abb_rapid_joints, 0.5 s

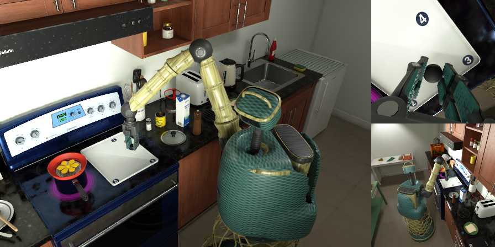R joints 165 16 -10 118 -19 -45 116, 598 -393 121, 0 0 -100, -89 46 0, 30. Torso joints 562. Base. Camera 581 1020 1224, -16 -81 -57, -98 18 2
MoveAbsJ [165.0,16.5,-9.9,118.2,-18.5,-45.5,116.2], vmax, fine, tool0;
g_MoveTo 30.4;
Set_torso [562.3];
Set_base [0.0,0.0,0.0];

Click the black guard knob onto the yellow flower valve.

MoveAbsJ [157.1,13.3,-1.9,101.1,-13.7,-55.9,117.9], vmax, fine, tool0;
g_MoveTo 0.2;
